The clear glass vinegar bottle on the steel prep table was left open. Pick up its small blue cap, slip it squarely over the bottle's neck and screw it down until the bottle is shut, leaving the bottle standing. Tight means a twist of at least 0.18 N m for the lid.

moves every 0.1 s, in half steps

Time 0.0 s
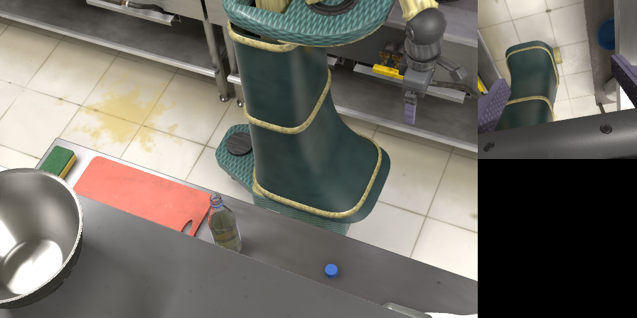C554 R559844524500600501457501410110e535737582

hold
R490502499500504500500
R472506494500512500500
R441516488500524500500
R406526480500538500500
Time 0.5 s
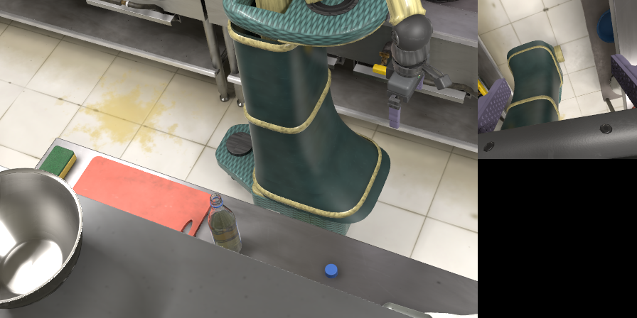C554 R552845523500600501448501415110e533737581

R388530477500546500500
R382532477498550500500
R384532477498550500500
R384530477500548500500
R380530474500548500500
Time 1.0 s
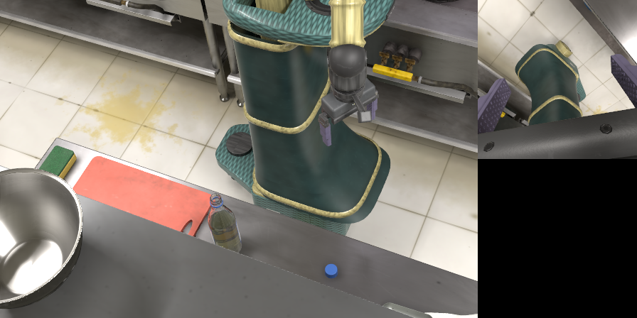C554 R517855516500600501413501451110e524741573

R380532474500550500500
R390530478500546500500
R406526482498540502500
R427518487498530502500
R453512490500520500500
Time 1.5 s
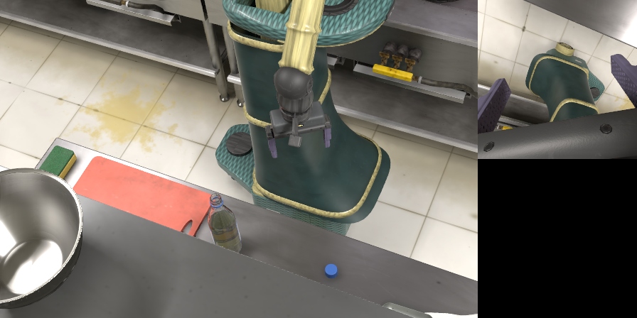C554 R491862511501600500401501486110e514747563

R476506495500510500500
hold
hold
hold
R500502498
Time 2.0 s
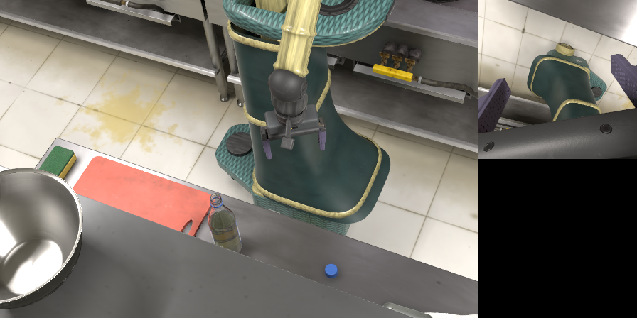C554 R490863510500600500401500489110e513748562

R504510488500494500500
R509520477500486500490
R516538456500474500500
R522554436500464502489
R528564427500460502500
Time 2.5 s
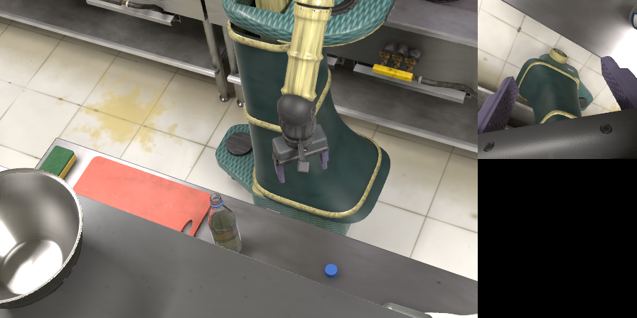C554 R494873499500600500406500467091e512756553

R530564425500460500490
R525564429498460500500
R525564429498458500490
R525566431500458500500
R525570435500460500490
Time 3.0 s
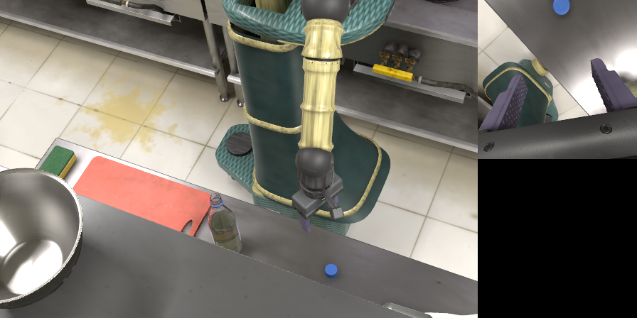C554 R501891479500600501426501433061e511776537

R522576440498460500500
R519580450498460500494
R513578463498462500500
R509572475498468502500
R506550489498478502500
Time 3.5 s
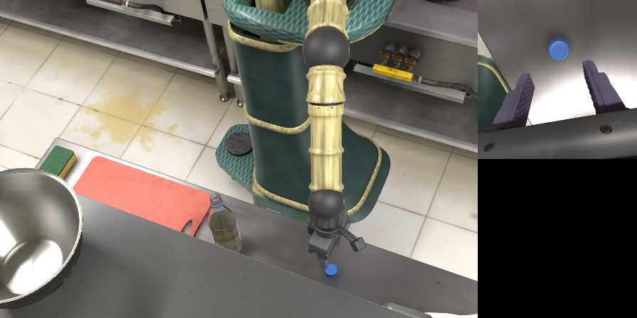C554 R505912469500600501453500412055e510800528

R502530496498488500500
R500512498498494500500
R498504502500498500500
hold
hold
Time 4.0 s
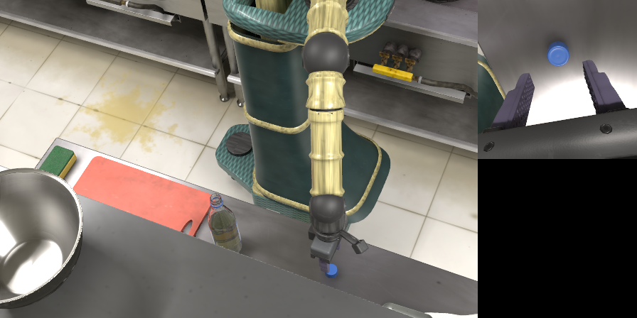C554 R505915469500600500456500410055e510803527

R500510500
R500524498
R500542498
R500554498
R500552500
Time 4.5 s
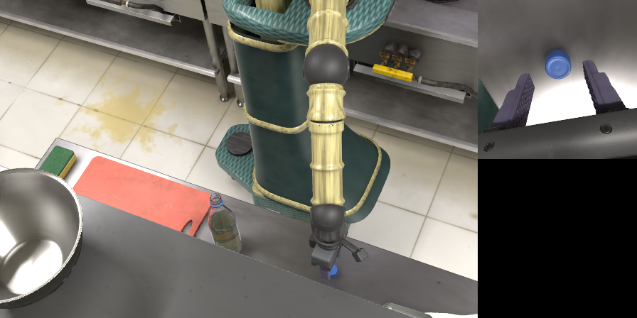C554 R505925468500600500456500410055e510811525

R500542500
R500526500
R500516500
hold
hold
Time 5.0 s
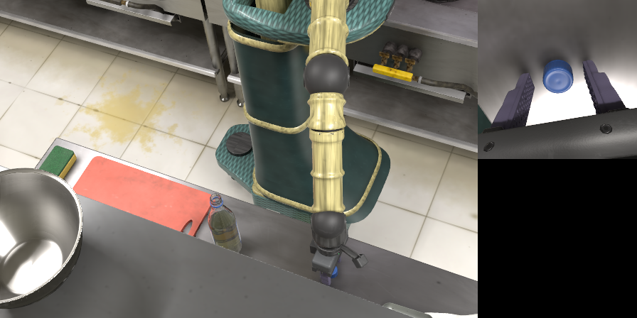C554 R505931468500600500456500410055e510817525

R500498500500500500460
R500500500500500500460
R500500500500500500460
R500500500500500500469
hold
hold
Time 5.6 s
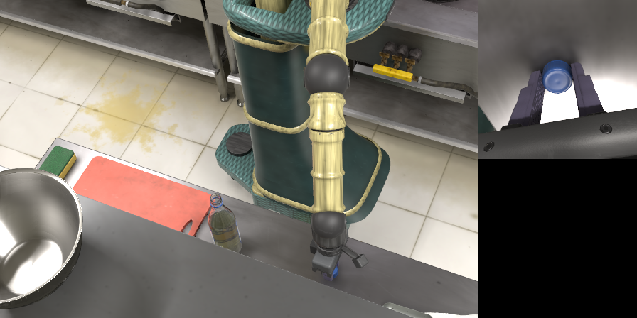C554 R505931468500600500456500410031e510817525

R500484502500498500500
R498466502500496500500
R494434501500494500500
R489410505500490500500
R481400510500488500500
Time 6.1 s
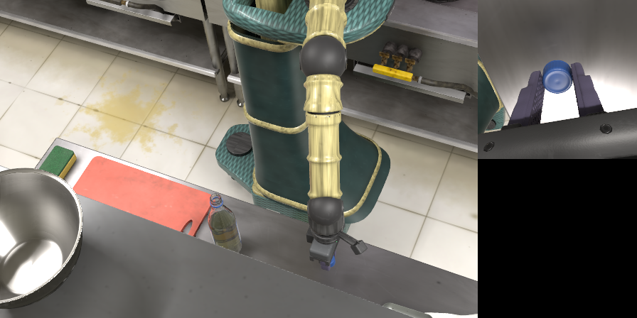C554 R503915469500600499462499408031e508805527

R470402512502490500500
R466404512502490500500
R464406511500490500500
R466404514500488498500
R466406514500488498500
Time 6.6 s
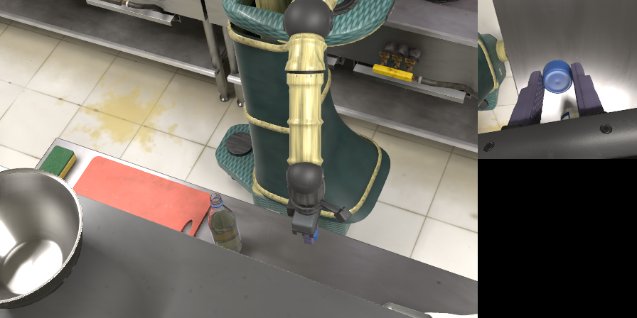C554 R494888472501600499472499404031e502784534

R462406513499490496500
R460410515495490491500
R451416518493490489500
R441424521493488489500
R428440525495488489500
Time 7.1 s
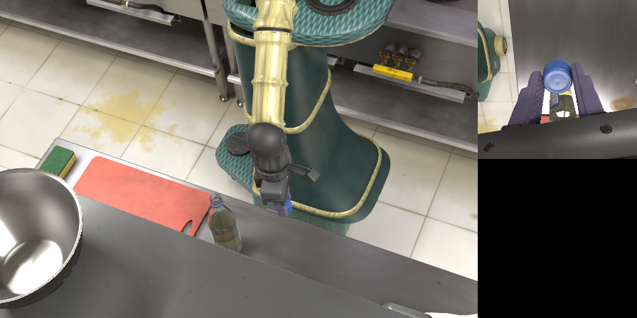C554 R480865477509599494482496402031e491769547

R418458528495490491500
R409478531493490491500
R409494533493490491500
R407508532493490491500
R409516531493490491500e447520517
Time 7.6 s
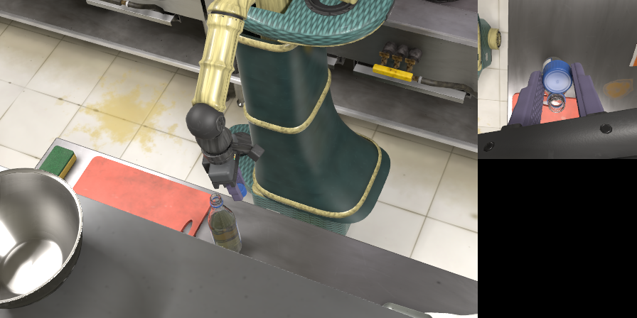C554 R456862486519598490491491401031e473768556

R418518528493490491500e463522507
R430516523493492493500e471522504
R452512516494494497500e482516502
R470508512e490508501
R487502504500498500500e496504499
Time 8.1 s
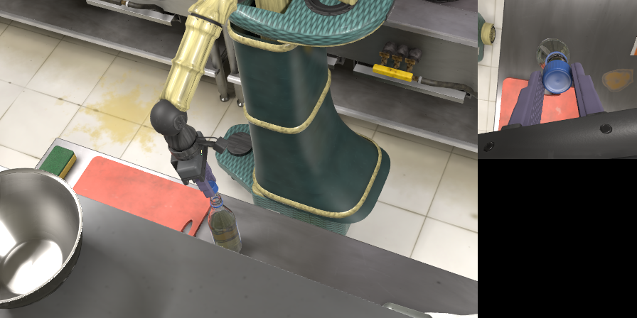C554 R441865491524596486497487401031e466773558

Re498502500
R500500500
hold
R500502500
R502512500
R502522498e505508491
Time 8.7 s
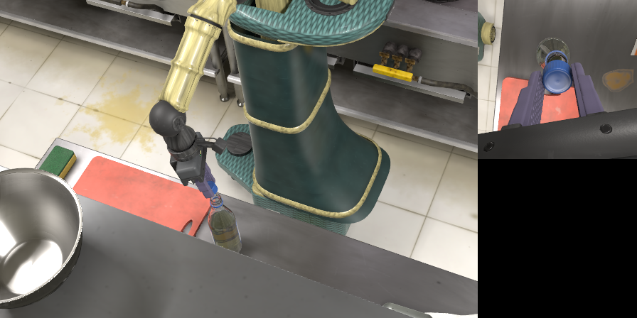C554 R441867491524596487497487401031e465774558

R502524498e508510487
R500520500e505510491
R500516502e503508494
R500512500e501504496
R504506497e501502496
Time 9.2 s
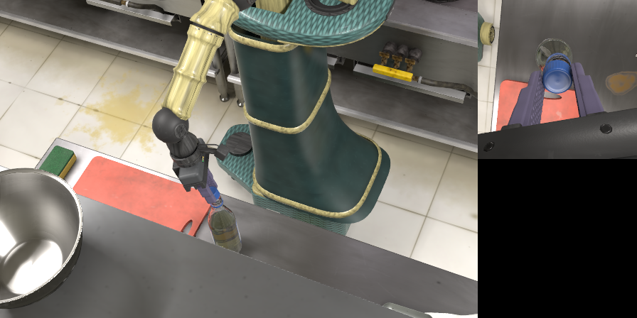C554 R442872491524596487497487401031e466776555

R507502495e502502496
R509500495e506500497
R508500497501500504500
R506502497508500515500
R504504499513500524500
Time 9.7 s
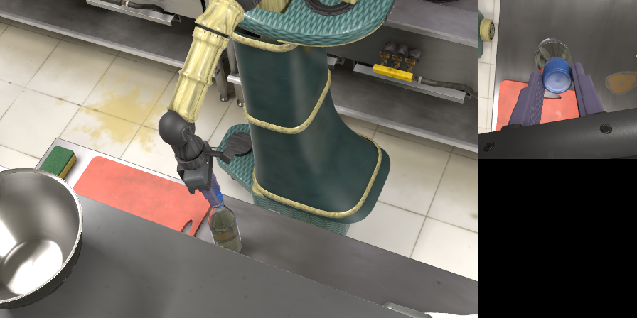C554 R443873490519598489497490401031e470776553

R502504498515500524500
R498504500513500522500
R496506501510500517500
R498506502505500511500
R500504502501500506500
